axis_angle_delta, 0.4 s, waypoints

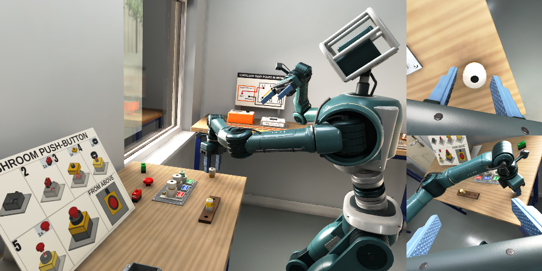R 350 -88 357, 39 73 -56, 71 -63 -32, 110. L 547 24 40, 0 0 -100, -42 -91 0, 52. Base. Camera 49 1149 506, 43 -87 -25, -89 -45 6

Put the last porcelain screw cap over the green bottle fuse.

right position: 0.0 0.0 0.0
left position: 0.0 0.0 -1.1; rotation: -0.29 -0.94 0.19 0.1; gripper: 2.5
base: 0.0 0.0 0.0
